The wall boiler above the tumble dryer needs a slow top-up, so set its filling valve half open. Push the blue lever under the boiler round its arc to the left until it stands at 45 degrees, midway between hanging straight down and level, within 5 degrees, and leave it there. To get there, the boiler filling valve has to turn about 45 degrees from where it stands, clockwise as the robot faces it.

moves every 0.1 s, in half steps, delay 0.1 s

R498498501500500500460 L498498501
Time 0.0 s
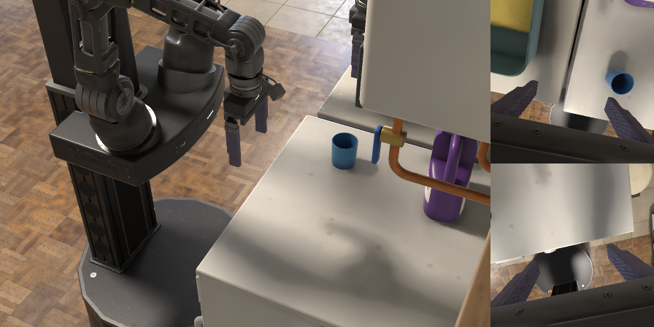C542 R492749538500600500453500412110e416666573 L563749612500600500453500412110e490675655

R511490489498500493460
R533474472492500485460
R548460455487500478500
R559452444483500470500
R561448438482500468460
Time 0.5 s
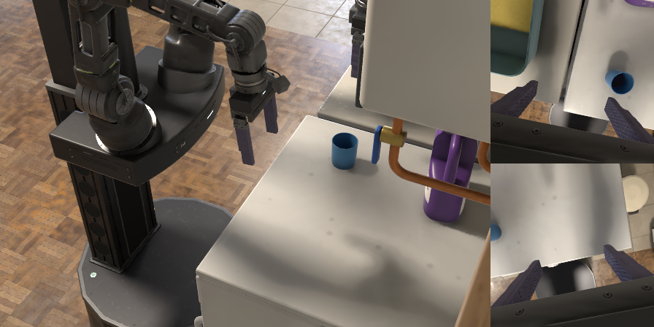C542 R500743530513599494453500412096e416666572 L563749612500600500453500412110e490675655

R560446440482500468460
R558446439482500468460
R554444440482500466460
R550444441482500466460
R547442443482500468460e492502492
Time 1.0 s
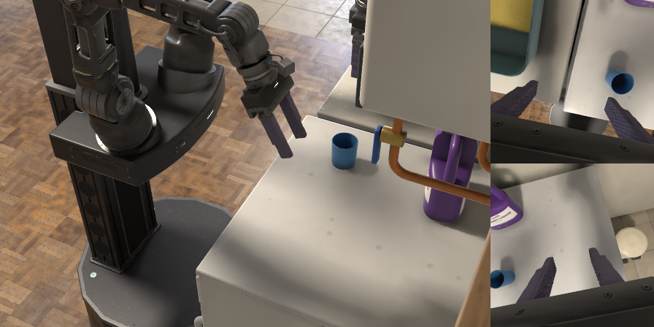C542 R518727512544587477453500412046e413667567 L563749612500600500453500412110e490675655

R543442441482500468460e494502490
R541442443482500468463e492502485
R536446446484500469500e490502483
R529450450485500471500
R518464466489500480500
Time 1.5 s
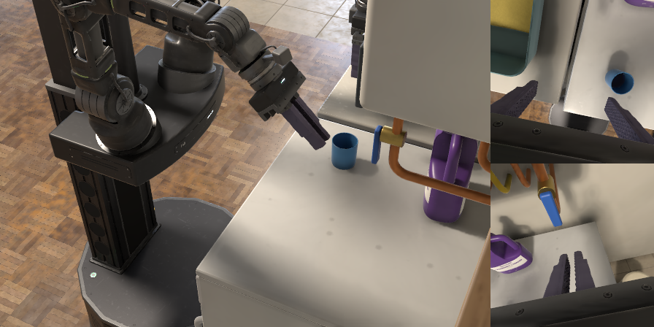C542 R528713498564569466453500412006e411667565 L563749612500600500453500412110e490675655

R508484488
R502496501499500498500
hold
R497498503
hold
R500500500
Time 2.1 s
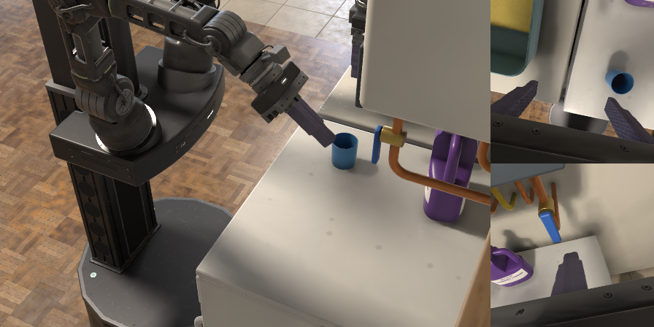C542 R530710494569563464453500412000e410667563 L563749612500600500453500412110e490675655

R514506494
R528512487
R536516483
R542518483
R555524476
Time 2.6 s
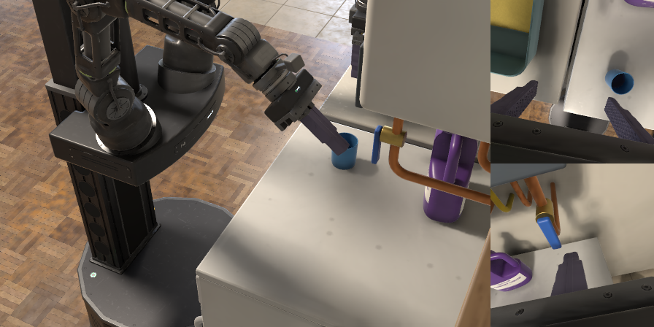C542 R538714491568563464453500412000e422668564 L563749612500600500453500412110e490675655

R560528471
R553526475
R537518485501500498500
R523510498503500497500
R516504511508500494500
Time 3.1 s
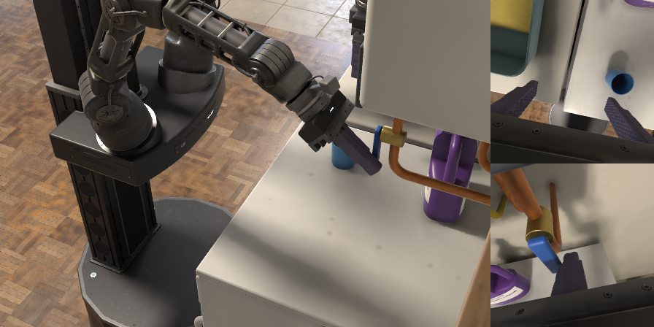C542 R551720485569564464453501412000e437673562 L563749612500600500453500412110e490675655

R515502521515500490500
R520502526525500486500
R521502535530498483500
R529500545532498482500
R533498553534498482500
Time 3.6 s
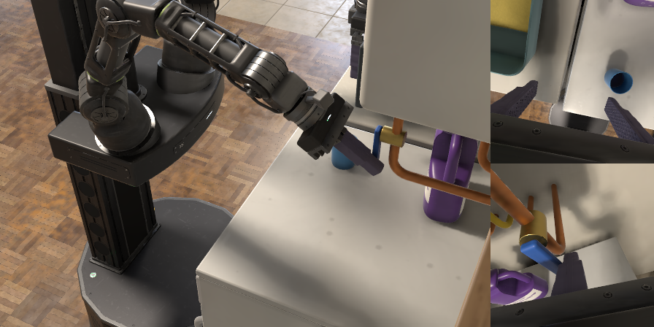C542 R551721487576561476453526416000e434674556 L563749611500600500453500412110e491675654

R537494560534496482500
R536488558533494480500
R534482555533494480500 L501500504
R534478551532496482500
R531476546525496484500
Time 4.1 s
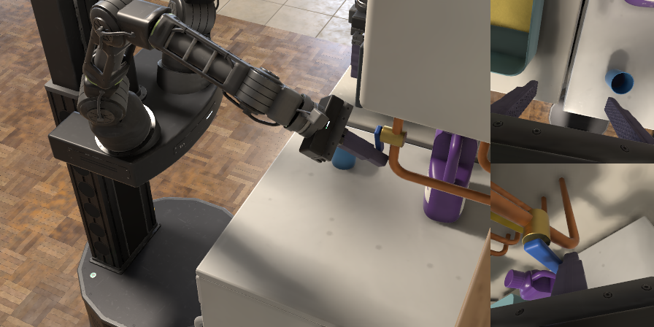C542 R555721493583554492458552426000e433675553 L563749612500600500453500412110e491675655

R525478538516496488500 L499500502
hold
hold
R522478533511496491500
R525474538521498485500
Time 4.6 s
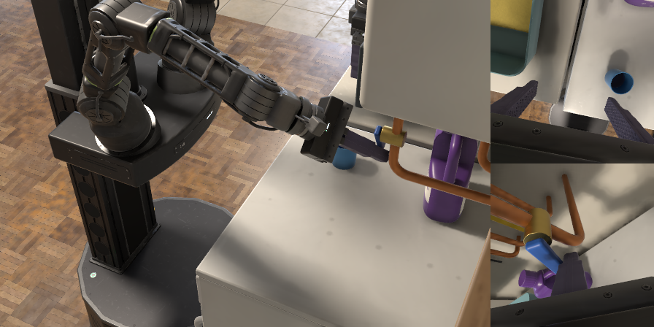C542 R556720495586551497461561431000e432675551 L563749612500600500453500412110e491675655

R525472538526498482500
R525470538526496482500
R523468536521496485500
R522470531516498488500
R521470529511498491500
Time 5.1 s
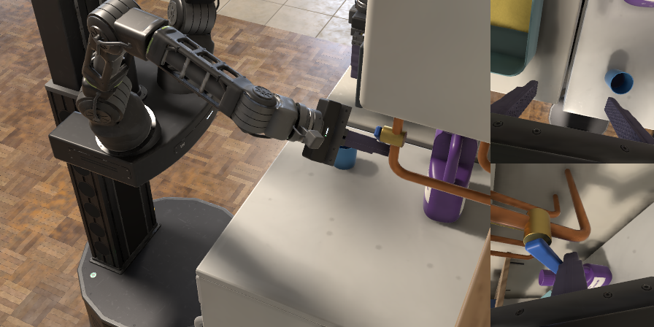C542 R558719498591542505468577444000e431676548 L563749612500600500453500412110e490675655

hold
hold
hold
R505488512
R489500501
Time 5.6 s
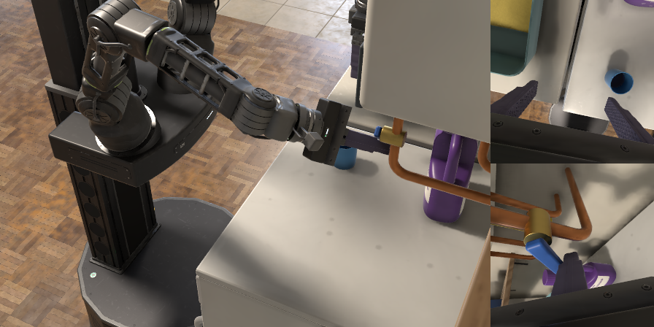C542 R558719498591540506469578445000e431676548 L563749612500600500453500412110e490675655

R468500504
R445494512503498497540
R423486516502500499540
R411482521500500500540
R408478526500498500540 L499498502
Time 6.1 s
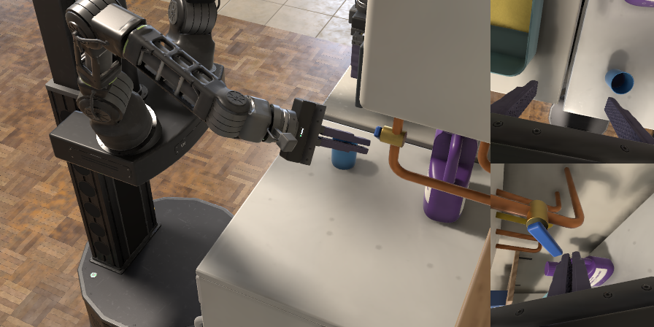C542 R545717500592538507471579446008e421673549 L563749612500600500453500412110e490675655

R409478529499498502540
R422482528499498502540 L501498504
R438486522499498502540
R465492513501500502540
R488496505502500501540
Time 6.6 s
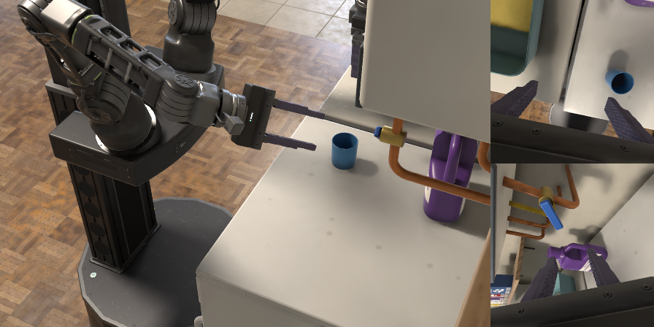C542 R524713506592538507471579446053e398671554 L563749612500600500453500412110e491675655

R499498504500498500540
R499498502500498500540
R498498501500500500534
R498498501 L498498501
hold
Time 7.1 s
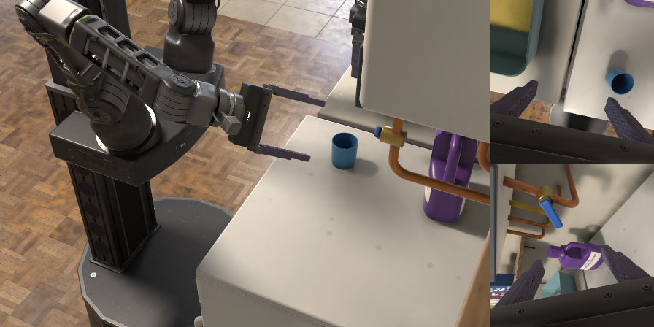C542 R524713506592538508471579446098e397671554 L563749612500600500453500412110e491675655

hold
hold
hold
hold
hold
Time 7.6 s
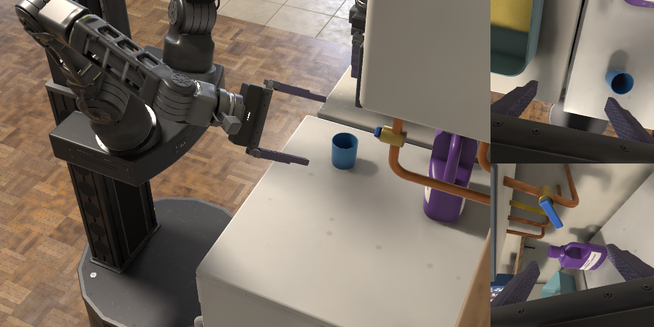C542 R524713506592538508471579446110e397671554 L563749612500600500453500412110e490675655

hold
hold
hold
hold
hold
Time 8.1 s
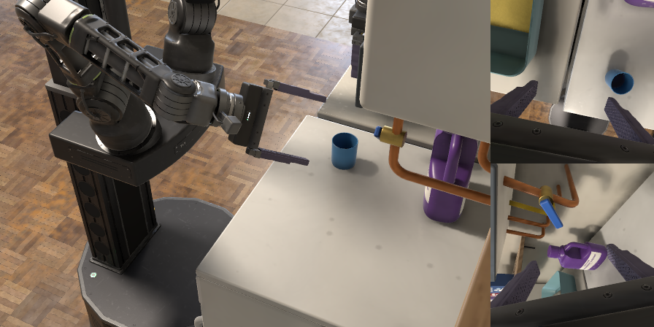C542 R524713506592538508471579446110e397671554 L563749612500600500453500412110e491675655

done
